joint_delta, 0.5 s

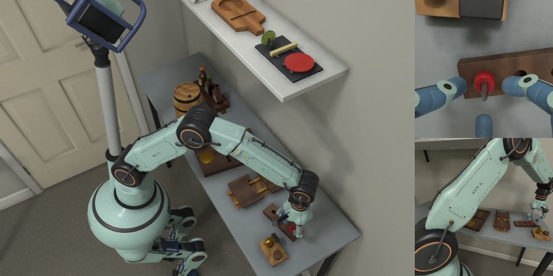R joints 38 31 80 8 61 -116, 441 -342 66, 1 1 -100, 27 96 1, 41, tips 0 -27 147, 25 14 146, -25 15 146. Torso joints 197. Base. Camera 83 -769 1176, 13 62 -77, 95 -29 -7

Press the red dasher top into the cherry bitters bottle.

R498518516502467497483t500510500i493496500m508496500 B500500500
